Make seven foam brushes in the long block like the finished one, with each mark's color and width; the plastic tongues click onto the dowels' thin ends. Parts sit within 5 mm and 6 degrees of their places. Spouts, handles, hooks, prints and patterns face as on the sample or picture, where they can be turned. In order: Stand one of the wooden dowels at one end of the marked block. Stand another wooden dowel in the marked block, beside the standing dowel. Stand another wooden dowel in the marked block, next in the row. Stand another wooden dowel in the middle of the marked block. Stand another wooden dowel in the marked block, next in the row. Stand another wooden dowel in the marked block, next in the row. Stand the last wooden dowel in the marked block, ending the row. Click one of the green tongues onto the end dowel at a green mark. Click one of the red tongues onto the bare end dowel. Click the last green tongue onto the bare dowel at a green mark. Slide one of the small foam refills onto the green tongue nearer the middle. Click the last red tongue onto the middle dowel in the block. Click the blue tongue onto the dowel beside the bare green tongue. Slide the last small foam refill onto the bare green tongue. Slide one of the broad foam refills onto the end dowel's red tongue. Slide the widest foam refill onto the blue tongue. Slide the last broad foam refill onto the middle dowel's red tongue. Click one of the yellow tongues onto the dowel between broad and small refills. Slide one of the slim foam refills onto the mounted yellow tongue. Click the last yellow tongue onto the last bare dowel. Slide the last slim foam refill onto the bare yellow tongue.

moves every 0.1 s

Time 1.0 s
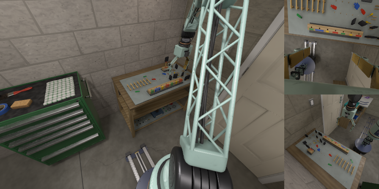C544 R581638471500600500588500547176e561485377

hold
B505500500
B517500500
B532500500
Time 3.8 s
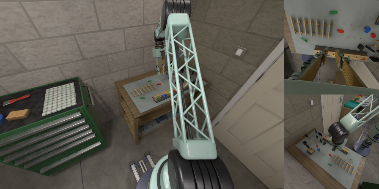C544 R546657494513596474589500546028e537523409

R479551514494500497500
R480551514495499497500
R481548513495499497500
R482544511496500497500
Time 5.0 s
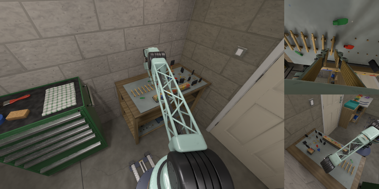C544 R532696503523586455589501546026e523590428

hold
hold
hold
hold
R500505501
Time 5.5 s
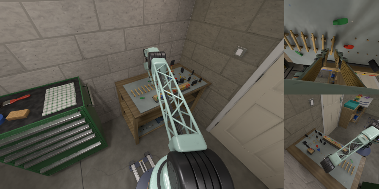C544 R532696503523587455589501546026e523590428

R500509501500499500500
R500516500
R500517500
R500516501
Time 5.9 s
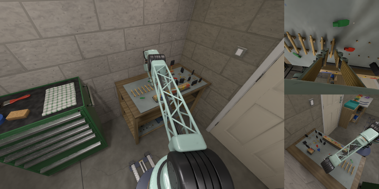C544 R532700504523586455588501547026e523595428

R500511501
R500506500
R500503500
hold
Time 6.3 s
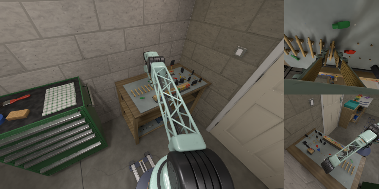C544 R532704504523586455588501547026e523598428

hold
hold
R500500500500499500474
hold
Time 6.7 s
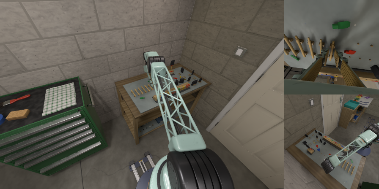C544 R532705504523586456588501548025e522598428

hold
hold
hold
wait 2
R500498500
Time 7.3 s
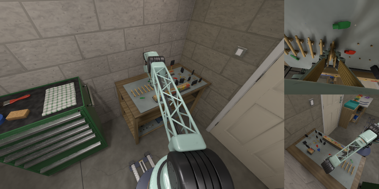C544 R532705504524586456588501548009e522598428

R500495500
R501490500502500499500
R503485501503499498500
R511482500506499497500
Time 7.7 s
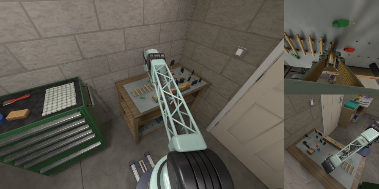C544 R532702503525587457588499548009e522590428

R520482499508499496500
R527481498510498496500
R530480499512498496500
R533479498513498497500
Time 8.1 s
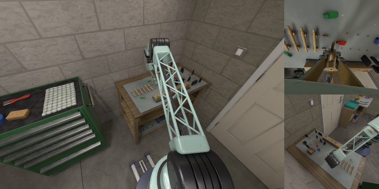C544 R543694503531590469586486549009e525564424

R535478497514498498500
R538477497515497498500
R541476498517497499500
R544477497518498501500
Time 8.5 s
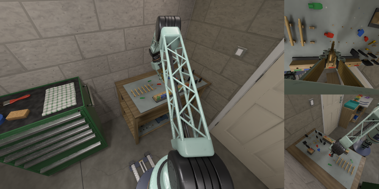C544 R557686502535593488584475548009e533535415

R546478497518498503500
R547481497518498505500
R547484497518499506500
R548489496518500507500
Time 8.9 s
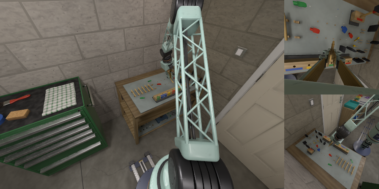C544 R579677500530594518584466541009e548513403

R547492496518500508500
R548495497518500509500
R548497497517500509500
R547500497516501510500
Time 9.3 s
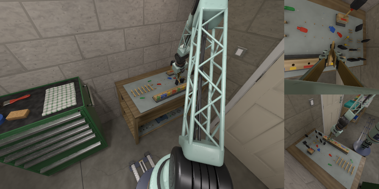C544 R599674499519589541589466532009e567505394

R545501497516501511500
R545501498516501511500
R544500498516501512500
R541501498516501512500
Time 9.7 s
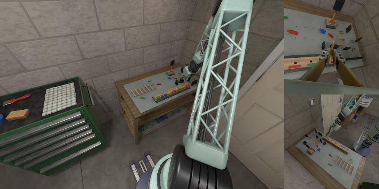C544 R616674497508581558593473524009e588507388

R536503498516500512500
R529505499516499513500
R522508500516498513500
R513511500515497514500
